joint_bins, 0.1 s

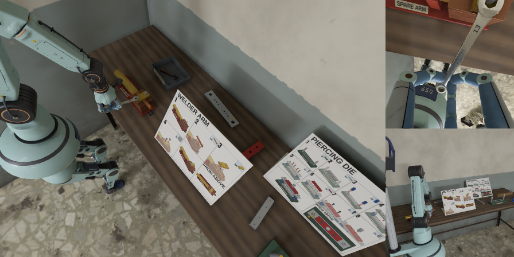R joints 18 1 140 8 31 80, 264 -85 92, 0 2 -100, -25 -97 -2, 7, tips 0 -17 132, 7 6 133, -4 7 133. Torso joints 262. Base. Camera 213 -737 930, 32 36 -88, 81 -59 6

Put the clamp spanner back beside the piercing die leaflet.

127 128 129 128 127 131 0 128 128 128 128 128 128 128 128 128 128 128 128 128
